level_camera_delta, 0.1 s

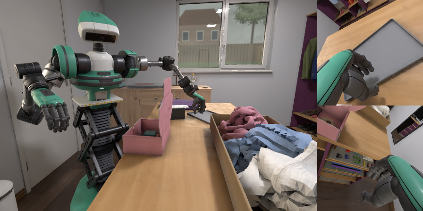R -352 193 570, 1 100 -2, 88 -2 -47, 36, tips 14 21 124, 21 72 125, 4 73 125, -12 73 122, -27 75 109. L 256 277 1077, 0 100 0, -92 0 -39, 32, tips 15 -23 124, 21 -70 125, 4 -70 126, -12 -69 122, -28 -72 109. Base. Camera 1131, 0 21 98, 100 1 0

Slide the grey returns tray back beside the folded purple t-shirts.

R500500500500500500501t500500500i500501500m500501500r500501500l500500500 L498509499500500500496t501499500i500502500m500502500r500501500l500502500 B500500500
